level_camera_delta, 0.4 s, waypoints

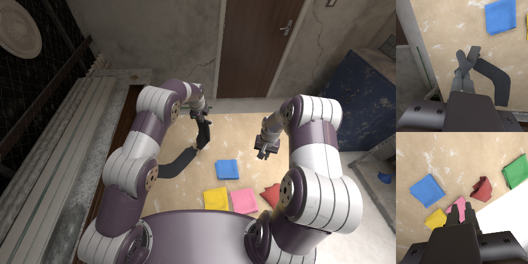R 307 702 404, 13 99 -2, 92 -13 -36, 16. L 17 640 582, 15 96 23, -35 27 -90, 5. Base. Head 0 52. Camera 1783, 0 79 62, 100 0 0

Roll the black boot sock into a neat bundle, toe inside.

R500500500 L483519491499502501502
